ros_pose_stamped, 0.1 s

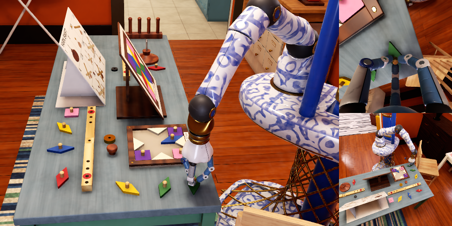R 98 523 27, 1 0 -100, -98 19 -1, 13, tips 0 -15 145, 12 7 145, -12 7 145. Base. Camera -387 1296 834, 51 -67 -54, -78 -63 4
pose: {position: {x: 0.0983, y: 0.5229, z: 0.0271}, orientation: {x: -0.635, y: 0.773, z: -0.005, w: 0.003}}
gripper: {position: 0.0133}
thumb: {thumb_x: 0.0000, thumb_y: -0.0154, thumb_z: 0.1453}
index: {index_x: 0.0124, index_y: 0.0073, index_z: 0.1452}
middle: {middle_x: -0.0124, middle_y: 0.0069, middle_z: 0.1452}
base: {forward: 0.0000, left: 0.0000, turn_left: 0.000}

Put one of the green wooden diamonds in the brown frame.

pose: {position: {x: 0.0987, y: 0.5233, z: 0.0267}, orientation: {x: -0.634, y: 0.773, z: -0.005, w: 0.003}}
gripper: {position: 0.0090}
thumb: {thumb_x: 0.0000, thumb_y: -0.0124, thumb_z: 0.1443}
index: {index_x: 0.0084, index_y: 0.0053, index_z: 0.1432}
middle: {middle_x: -0.0084, middle_y: 0.0049, middle_z: 0.1432}
